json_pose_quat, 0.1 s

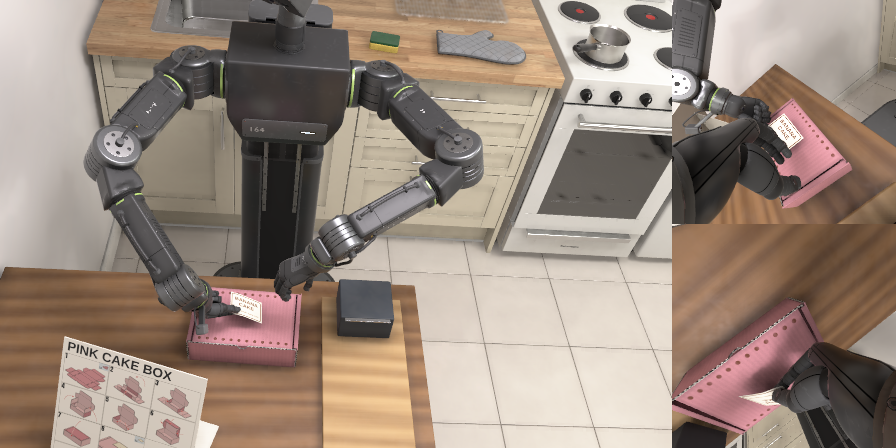R 505 -87 936, -33 83 -46, -27 -55 -79, 0, tips 12 34 104, 14 42 105, 5 37 52, -9 36 47, -18 35 43. L 483 43 998, -7 14 -99, 1 99 14, 23, tips 12 -21 105, 18 -57 105, 4 -58 105, -11 -58 102, -23 -60 92. Base. Camera 1398 -13 2148, -69 9 -72, 2 99 10
{"right": {"position": [0.505, -0.087, 0.936], "rotation": [0.475, -0.853, 0.037, 0.215], "gripper": 0.000, "thumb": [0.012, 0.034, 0.104], "index": [0.014, 0.042, 0.105], "middle": [0.005, 0.037, 0.052], "ring": [-0.009, 0.036, 0.047], "little": [-0.018, 0.035, 0.043]}, "left": {"position": [0.483, 0.043, 0.998], "rotation": [0.036, -0.001, -0.997, -0.069], "gripper": 0.023, "thumb": [0.012, -0.021, 0.105], "index": [0.018, -0.057, 0.105], "middle": [0.004, -0.058, 0.105], "ring": [-0.011, -0.058, 0.102], "little": [-0.023, -0.060, 0.092]}, "base": [0.000, 0.000, 0.000]}

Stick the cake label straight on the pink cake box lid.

{"right": {"position": [0.506, -0.088, 0.929], "rotation": [0.478, -0.851, 0.054, 0.210], "thumb": [0.018, 0.046, 0.099], "index": [0.017, 0.029, 0.100], "ring": [-0.009, 0.035, 0.047], "little": [-0.018, 0.034, 0.043]}, "left": {"gripper": 0.024, "middle": [0.004, -0.057, 0.105]}}
